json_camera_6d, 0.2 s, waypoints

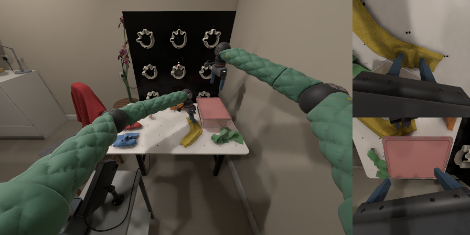R 271 -221 864, 1 80 60, -24 -58 78, 110. L 126 20 990, 28 84 46, -23 -41 88, 40. Base. Head 2 36. Camera 636, 0 -80 -60
{"right": {"position": [0.271, -0.221, 0.864], "rotation": [-0.970, 0.152, -0.188, -0.242, -0.582, 0.777], "gripper": 0.110}, "left": {"position": [0.126, 0.020, 0.990], "rotation": [-0.933, 0.350, -0.084, -0.232, -0.407, 0.884], "gripper": 0.040}, "base": [0.000, 0.000, 0.000], "head": [0.035, 0.630]}

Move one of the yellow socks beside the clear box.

{"right": {"position": [0.271, -0.221, 0.864], "rotation": [-0.970, 0.153, -0.188, -0.242, -0.581, 0.777], "gripper": 0.110}, "left": {"position": [0.126, 0.016, 0.989], "rotation": [-0.933, 0.349, -0.084, -0.232, -0.406, 0.884], "gripper": 0.045}, "base": [0.000, 0.000, 0.000], "head": [0.034, 0.628]}
